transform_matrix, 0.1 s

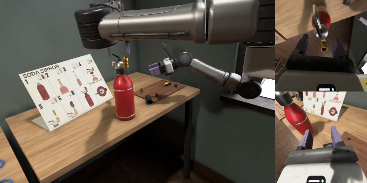R 576 -69 197, 72 65 -24, 67 -74 1, 54. L 604 119 333, 0 0 -100, -58 -82 0, 70. Base. Camera -56 693 518, 64 -65 -40, -73 -67 -8
right matrix: 0.168 0.673 0.721 0.576 0.170 -0.740 0.651 -0.069 0.971 0.013 -0.238 0.197; gripper: 0.054
left matrix: 0.816 -0.578 0.003 0.604 -0.578 -0.816 -0.002 0.119 0.004 0.000 -1.000 0.333; gripper: 0.070
base: 0.000 0.000 0.000

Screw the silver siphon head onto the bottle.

right matrix: 0.168 0.672 0.721 0.576 0.170 -0.740 0.651 -0.070 0.971 0.013 -0.239 0.197
left matrix: 0.971 -0.239 0.005 0.605 -0.239 -0.971 0.000 0.119 0.005 -0.001 -1.000 0.341
